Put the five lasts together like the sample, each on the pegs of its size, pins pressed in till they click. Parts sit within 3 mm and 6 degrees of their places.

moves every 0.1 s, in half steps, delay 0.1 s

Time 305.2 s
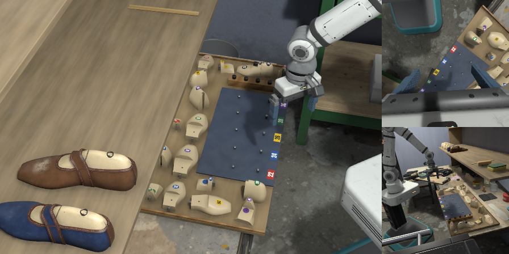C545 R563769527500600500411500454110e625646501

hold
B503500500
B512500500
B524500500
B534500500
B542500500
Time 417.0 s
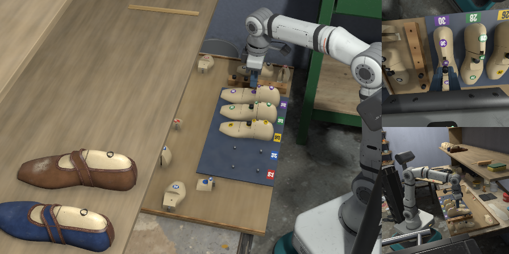C545 R547806604500600500477500403011e614737540

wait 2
R500504500
R500508500
R500510500
R500510500
R500508500
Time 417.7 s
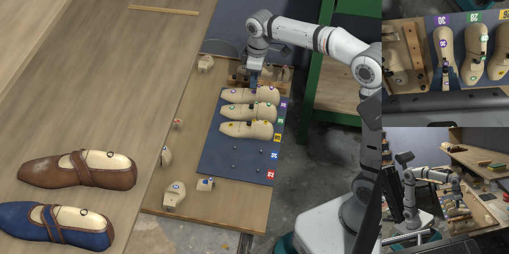C545 R547808604500600500477500403011e614737541

hold
hold
hold
R500506500
R500512500
R500516500
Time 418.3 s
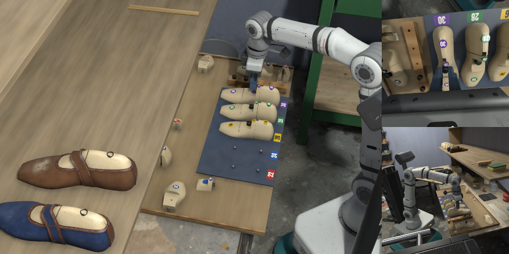C545 R547810604500600500478500403011e614737541

R500518500
R500522500
R500522500
R500526500
R500532500
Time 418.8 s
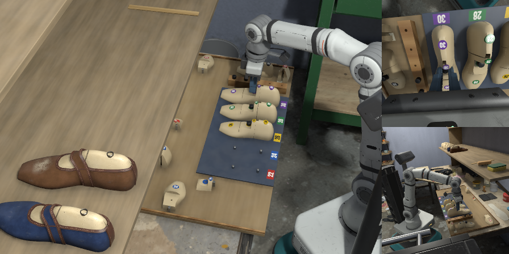C545 R547813604500600500478500403011e613738541

R500524500
hold
hold
R500506500
R500496500500500500500
R500492500
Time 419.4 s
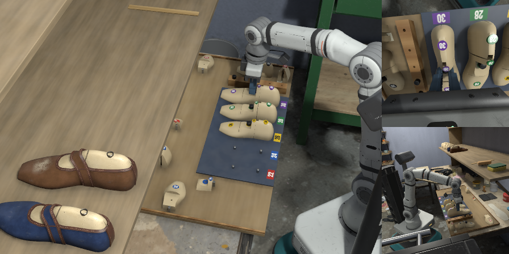C545 R547814604500600500478500403011e613738541

hold
hold
hold
R500502500
R500504500500500500510
hold
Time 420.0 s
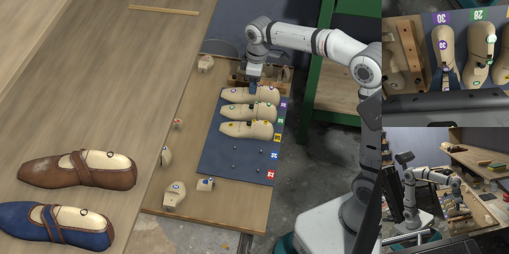C545 R547814604500600500478500403011e613738541

hold
hold
R498496499
R497478495
R489460485500502500500
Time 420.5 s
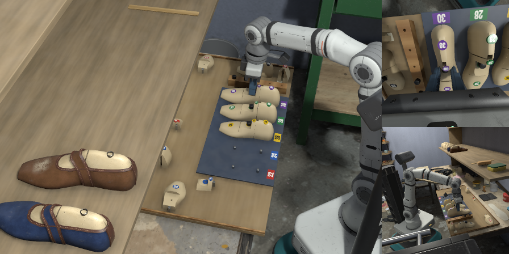C545 R547813604500600500478500403021e614737541

R470460458500508500500
R450472432500516500538
R439492415500524500500
R438510410500530500500
R438522410499534502500
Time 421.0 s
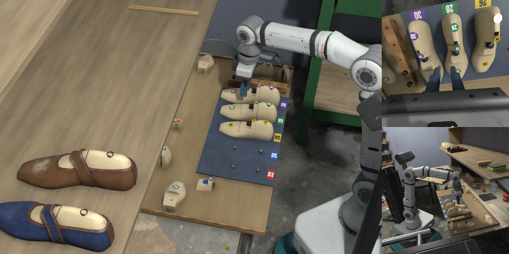C545 R536807589500600501465501406027e612737536

R439524412499538502500
R439522412499542502500
R440520410498546499500
R443514407497548500500
R447508406499548502500
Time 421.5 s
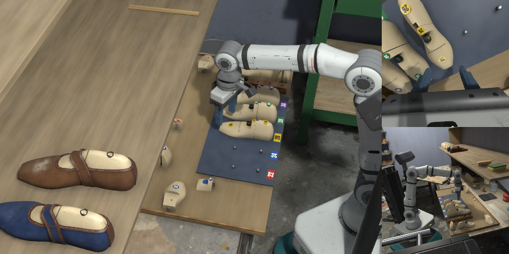C545 R520812566501600501433501426059e605738532

R451500404499550502500
R454496404500552500500
R455494402500550500500
R455496402499550502500
R451500404499550502500
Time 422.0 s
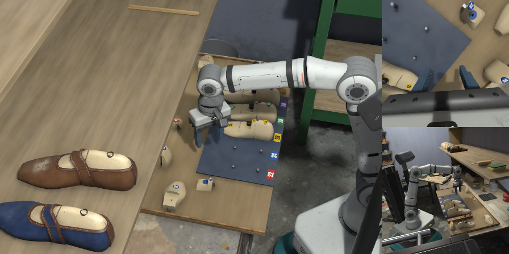C545 R507812540500600501407501462059e598740526

R449504404497548500500
R447506403497544500500
R449506404499542502500
R447508403500538500500
R447508406500534500500
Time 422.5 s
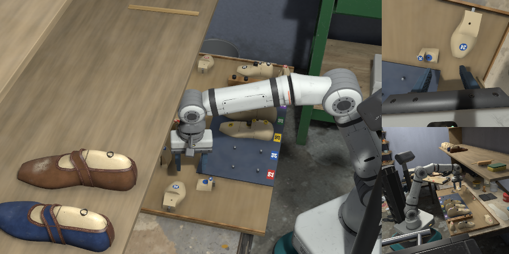C545 R494813515500600501400500503059e585746519

R451508414500526500500
R456506426499520502500
R467506444499512502500
R478504462499506502500
R490502481
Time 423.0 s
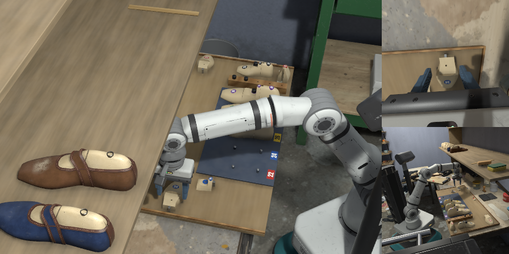C545 R483815495500600501402500522059e574754511

hold
hold
hold
R499522502
R499544502
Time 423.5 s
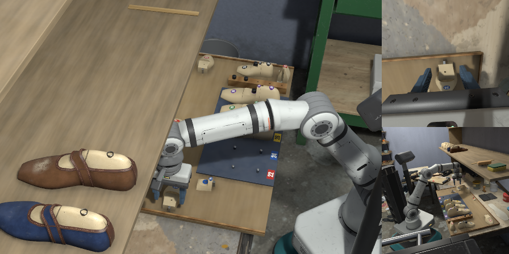C545 R482815494500600501402499522059e574754511

R500546500
R500530500500502500500
R500518500
R500510500500500500500
hold
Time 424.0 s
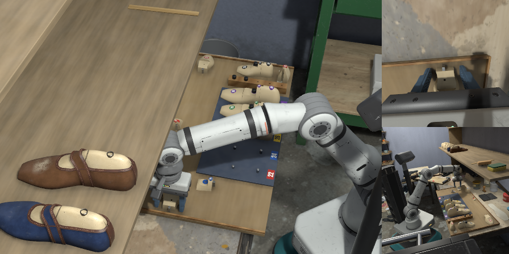C545 R482824494500600501403500523059e573755511

R500500500
R500500500500500500460
R500500500500500500460
R500500500500500500460
R500500500500500500460
R500500500500500500460
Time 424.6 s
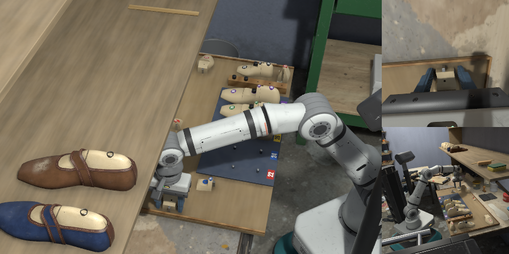C545 R482825494500600501403500523044e573755511

R500500500500500500490
R500500500500500500490
R500500500500500500490
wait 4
R505478504
R514456512500496500500
R538444533500482500500
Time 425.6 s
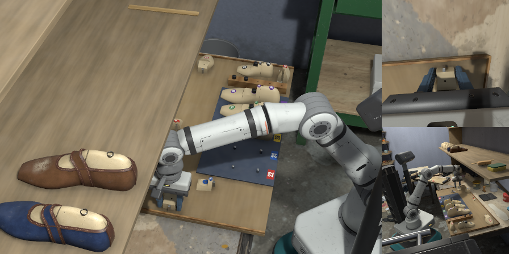C545 R484819496500600500402500520043e574753512

R560450553500466500500
R574462568500450500500
R578478569501440498500
R578490569501434498500
R577494567501430498500
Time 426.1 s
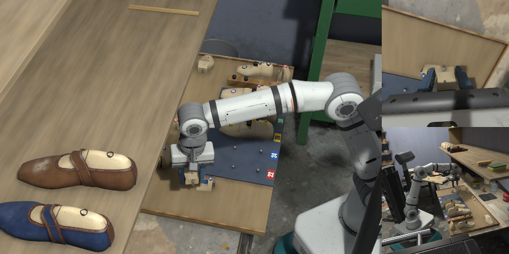C545 R501812511500600500403500477043e594742519

R577502567501426498500
R575506566500426500500
R575508566500426500500
R575510566501426498500
R577514567503430500500
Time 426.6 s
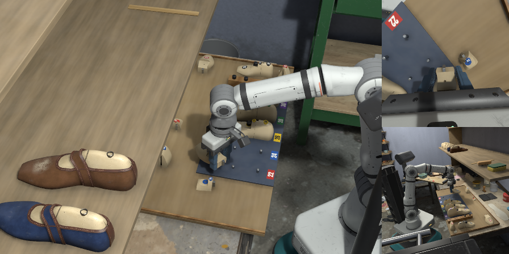C545 R523814530500600500444500417043e612736523

R577516567501436498500
R572516563501448498500
R565516557501460498500
R550512544500476500500
R532508528500486500500
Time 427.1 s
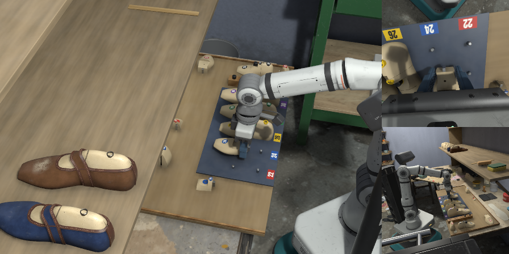C545 R539818544500600500476500403043e626734524

R515502513
R506500505
hold
hold
R500502500
R500508500
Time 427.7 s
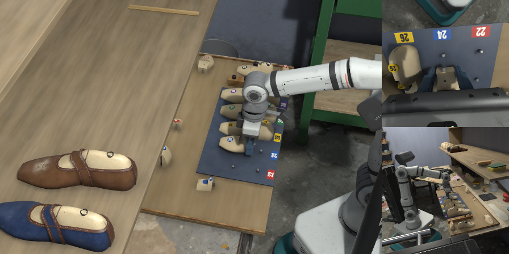C545 R541819546501600500479501402043e627734524

R500512500
R500512500
hold
R500502500
hold
